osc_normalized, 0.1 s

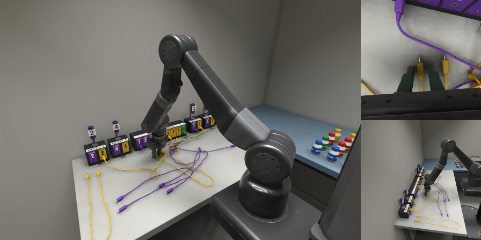R 597 136 16, 19 6 -98, 30 -95 0, 27. Base. Camera -173 452 585, 78 -48 -40, -53 -85 -2

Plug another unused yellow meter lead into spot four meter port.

[0.000, 0.000, 0.000, 0.000, 0.000, 0.000, 1.00, 0.000, 0.000, 0.000]
